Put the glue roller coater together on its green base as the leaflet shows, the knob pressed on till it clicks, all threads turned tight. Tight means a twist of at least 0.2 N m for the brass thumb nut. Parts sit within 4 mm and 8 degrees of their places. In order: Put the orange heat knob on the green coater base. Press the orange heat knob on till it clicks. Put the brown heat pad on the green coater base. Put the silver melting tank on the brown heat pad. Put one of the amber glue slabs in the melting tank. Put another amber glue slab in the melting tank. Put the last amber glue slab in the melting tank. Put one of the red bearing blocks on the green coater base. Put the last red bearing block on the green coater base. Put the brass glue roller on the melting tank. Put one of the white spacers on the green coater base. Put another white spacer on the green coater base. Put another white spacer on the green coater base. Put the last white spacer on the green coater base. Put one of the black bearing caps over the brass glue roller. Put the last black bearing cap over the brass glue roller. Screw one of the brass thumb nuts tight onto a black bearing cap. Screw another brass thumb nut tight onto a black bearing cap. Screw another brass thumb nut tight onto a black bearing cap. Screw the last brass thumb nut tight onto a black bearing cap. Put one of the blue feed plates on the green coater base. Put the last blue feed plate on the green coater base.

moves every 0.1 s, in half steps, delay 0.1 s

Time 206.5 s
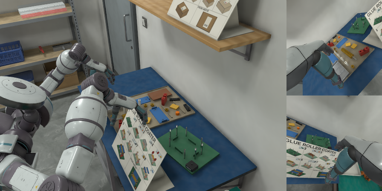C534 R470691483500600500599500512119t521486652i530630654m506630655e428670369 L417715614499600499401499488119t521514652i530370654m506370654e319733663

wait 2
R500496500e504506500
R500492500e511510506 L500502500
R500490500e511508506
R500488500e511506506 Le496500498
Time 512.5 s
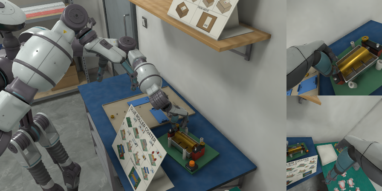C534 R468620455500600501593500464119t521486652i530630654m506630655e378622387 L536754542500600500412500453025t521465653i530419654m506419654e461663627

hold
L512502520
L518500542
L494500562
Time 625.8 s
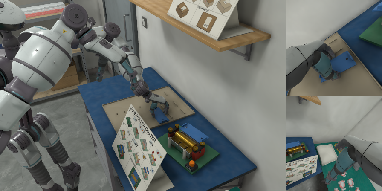C534 R468620455500600501593500464119t521486652i530630654m506630655e378622388 L509774603500600500408500460065t522485654i530400654m506399655e432655673

Li500501500m500501500
Lt500493499i500502499m500500499
hold
Lt500492499i500503500m500501500
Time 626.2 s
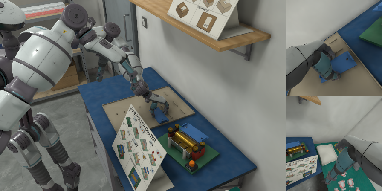C534 R468620455500600501593500464119t521486652i530630654m506630655e378622388 L509774603500600500408500460063t521485654i530402655m506402654e432655673

Li500503500m500503500
Lt500495500i500504500
L500504500t500495500m500503500
Lt500495500i500504500m500504500
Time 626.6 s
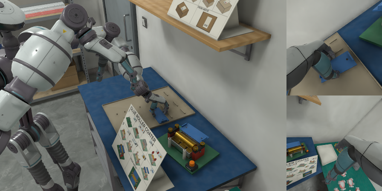C534 R468620455500600501593500464119t521486652i530630654m506630655e378622388 L510774603500600500408500460055t521479653i530405654m506403654e432655673

Lt500494500i500504500
Lt501493499i500504499
Lt501492499i500504499m500504499
Lt501491499i500504500
hold
Lt501489499i500504500m500504500
Lt501488498i500505499m500505499
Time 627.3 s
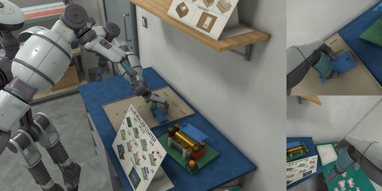C534 R468620455500600501593500464119t521486652i530630654m506630655e378622388 L510774603500600500408500460052t521478653i530408654m506404654e432655673

hold
Lt501487498i499506499
Lt501485498i499507499m500506499
hold
Lt501483497i500508499
L500502500
L500498500t501482497i500510499m500507499
L500486500t502481496i500510498
L500468500
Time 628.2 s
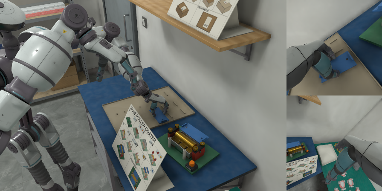C534 R468620455500600501593500464119t521486652i530630654m506630655e378622388 L509774603500600500408500460051t521478653i530408655m506404655e432655673

L500450500t502479496i500512497m500508498
L500438500
L500432498
L502430494
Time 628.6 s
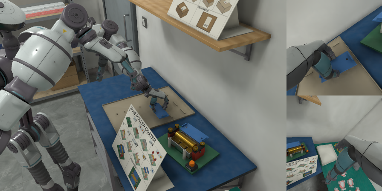C534 R468619455500600501593500464119t521486652i530630654m506630655e378622388 L509763603500600500408500460051t521478653i530408654m506404655e429652676

L504430488e494476508
L504434480
L508440466500498502500
L512452452502496502500
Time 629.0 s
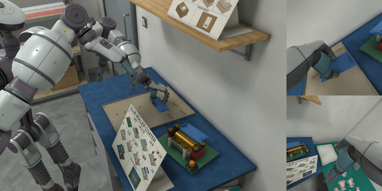C534 R468620455500600501593500464119t521486652i530630654m506630655e378622388 L510748600500600500409500460051t521478653i530408654m506404655e427647678

L517470432502494500500
L521488414500494500500
L523498404500492500500e571510427
L523500402502492500500e571508419
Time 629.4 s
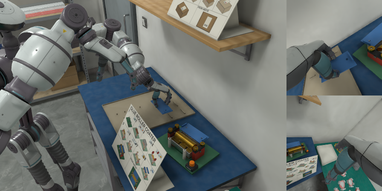C534 R468620455500600501593500464119t521486652i530630654m506630655e378622388 L514742584500600500410499456051t521478653i530408654m506404655e436648670

L523498402502492500500e567512416
L523498402500492500500e561514414
L521502402500492500500e557514410
L523498402500492500500e551512408
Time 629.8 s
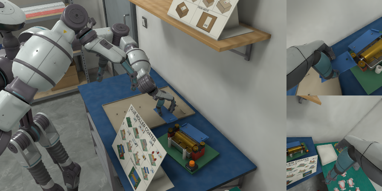C534 R468620455500600501593500464119t521486652i530630654m506630655e378622388 L519743563499600500413499450051t521478653i530408654m506404655e451650652

L521500402500490500500e547512406
L521502404500490500500e543514404
L523500404500492500500e537514406
L523498408500494500500e533512408
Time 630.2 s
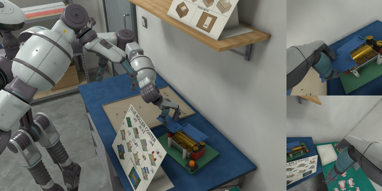C534 R468620455500600501593500464119t521486652i530630654m506630655e378622388 L524742542499600500417499444051t521478653i530408654m506404655e461653632

L519500416500494500500e527510412
L517498422500494498500e521510420
L514498432500496498500e515508428
L510508442500496500500e510510436
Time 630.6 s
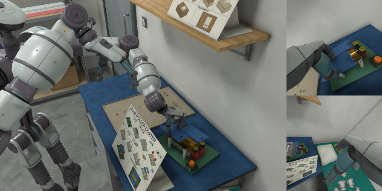C534 R468619455500600501593500464119t521486652i530630654m506630655e378622388 L529742523499600500420499440051t521478653i530408654m506404655e467656613

L510512454
L508516464500498498500
L506518478
L502520490
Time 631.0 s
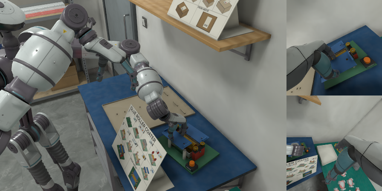C534 R468620455500600501593500464119t521486652i530630654m506630655e378622388 L531745514499600501421500438051t521478653i530408654m506404655e469658601

L500514496
hold
L500500500
hold
hold
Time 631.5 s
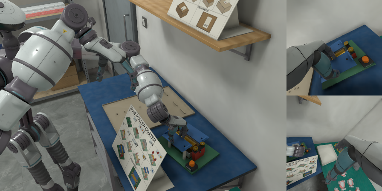C534 R468619455500600501593500464119t521486652i530630654m506630655e378622388 L531748513500600501421500438051t521478653i530408654m506404655e469660599

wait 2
L500500502
L500506502
L500510502
L500512500502498500500
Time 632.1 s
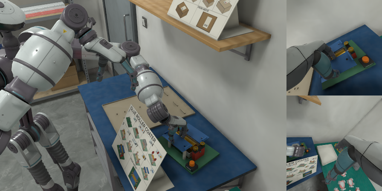C534 R468620455500600501593500464119t521486652i530630654m506630655e378622388 L531748513500600501421500438051t521478653i530408654m506404655e468660599

L502510500
L500510500
L500510502
L500510502
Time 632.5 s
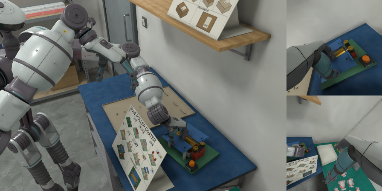C534 R468620455500600501593500464119t521486652i530630654m506630655e378622388 L531751514499600501422500438051t521478653i530408654m506404655e468662598

L500508502
L500508500
L500508498
L500510498
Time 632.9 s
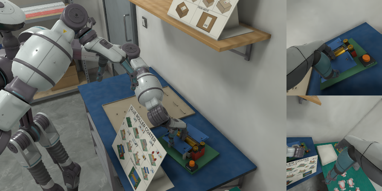C534 R468620455500600501593500464119t521486652i530630654m506630655e378622388 L531753514500600501422501438051t521478653i530408654m506404655e468663597

L500508500e500498496
hold
L500498500
hold
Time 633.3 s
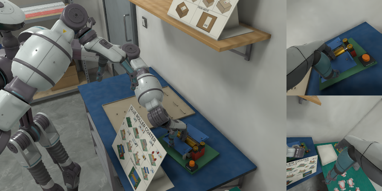C534 R468619455500600501593500464119t521486652i530630654m506630655e377622388 L531755514500600501422501438051t521478653i530408654m506404655e468663597

hold
hold
hold
hold
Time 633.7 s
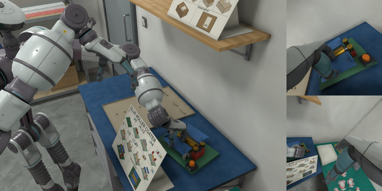C534 R468620455500600501593500464119t521486652i530630654m506630655e378622388 L531754514500600501422501438051t521478653i530408654m506404655e468663597

L498500500t502481496i500511498
Lt501490499i500504500m500504499
Lt501500500i500497500m500500499
Lt500504500i500495500m500499500
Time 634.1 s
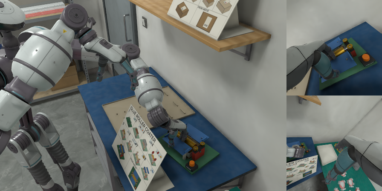C534 R468620455500600501593500464119t521486652i530630654m506630655e377622388 L531754514500600501422501438051t521478653i530408654m506404655e468663597

Li500494500m500499500
Lt500504500
Lt500501500i500499500
hold
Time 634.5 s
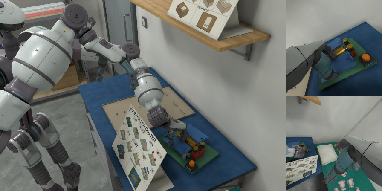C534 R468620455500600501593500464119t521486652i530630654m506630655e378622388 L531754514500600501422501438058t521481653i530402655m506403655e468663597

Li500501500
hold
L500488500
L500466500
L502440500
L500422502
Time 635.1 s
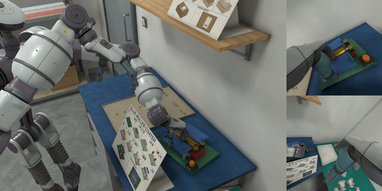C534 R468620455500600501593500464119t521486652i530630654m506630655e378622388 L531751514500600501422500438058t521481653i530403655m506403655e468662598

L496414512
L490412524
L482424544e498458554
L474444564e491462572
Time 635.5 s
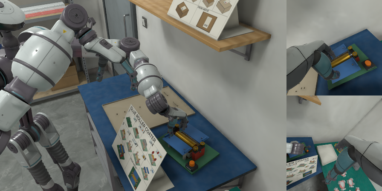C534 R468620455500600501593500464119t521486652i530630654m506630655e377622388 L530733516500600501422501438058t521481653i530403655m506403655e469654604

L467462580e483474584
L463476588e477484590
L461482588e473486590
L461488586e471490586
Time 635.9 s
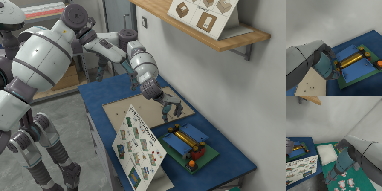C534 R468620455500600501593500464119t521486652i530630654m506630655e377622388 L523724532500600501422501438058t521481653i530403655m506403655e465648621

L467488574e471490572
L476490556
L486492534
L494500516
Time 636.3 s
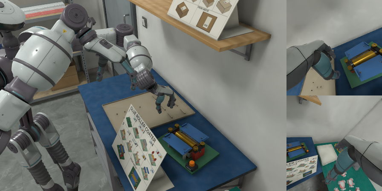C534 R468619455500600501593500464119t521486652i530630654m506630655e378622388 L516721547500600501422501438058t521481653i530403655m506403655e459646638

hold
hold
hold
hold
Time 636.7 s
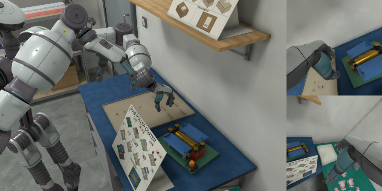C534 R468620455500600501593500464119t521486652i530630654m506630655e378622388 L515721549499600501422500438058t521481653i530403655m506403655e458646639

hold
hold
hold
hold
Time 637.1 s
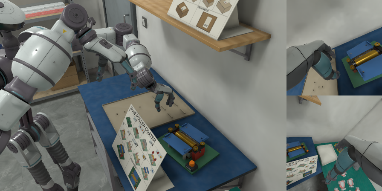C534 R468620455500600501593500464119t521486652i530630654m506630655e378622388 L515721550499600501422500438058t521481653i530403655m506403655e458646639

hold
hold
hold
hold
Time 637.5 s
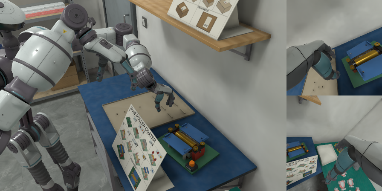C534 R468620455500600501593500464119t521486652i530630654m506630655e378622388 L515721549499600501422500438058t521481653i530403655m506403655e458646639

hold
hold
hold
hold
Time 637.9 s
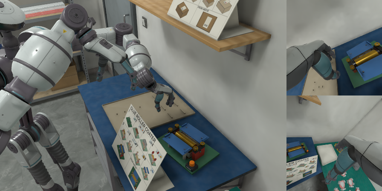C534 R468620455500600501593500464119t521486652i530630654m506630655e378622388 L515721549499600501422500438058t521481653i530403655m506403655e458646639

done
